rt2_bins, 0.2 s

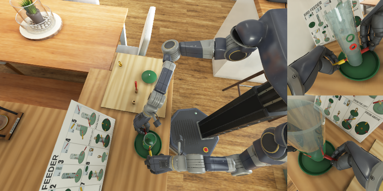R 518 63 38, -25 33 -91, 97 15 -21, 7, tips 15 35 124, 22 56 126, 4 58 126, -12 51 122, -28 53 109. L 496 201 44, 22 -18 -96, -97 -9 -21, 7, tips 15 -35 125, 21 -57 125, 4 -59 125, -12 -53 121, -28 -55 109. Base. Camera 560 207 829, -7 -42 -91, -99 10 3

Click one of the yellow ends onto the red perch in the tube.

0 128 128 128 128 128 128 255 128 128 128 128 128 128 128 128 128 128 128 128 128 128 128 128 130 128 128 128 128 255 128 128 128 128 128 128 128 128 128 128 128 128 128 128 128 128 128 128
